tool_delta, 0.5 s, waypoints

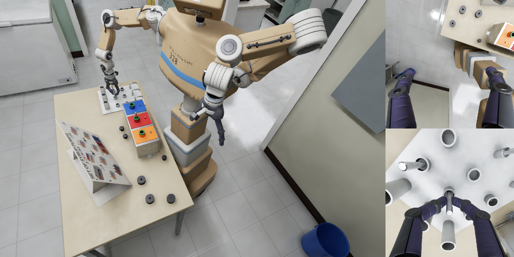R -458 1033 1109, 0 100 0, 95 0 -31, 4, tips 0 -12 145, 0 9 146. L 107 576 463, 0 100 0, -70 0 71, 126, tips 0 75 146, 0 -74 147. Base. Camera 1093, 8 78 63, 100 -10 0

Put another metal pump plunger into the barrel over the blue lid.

R479536437500500500496t500525486i500465476 L500500500 B500500500
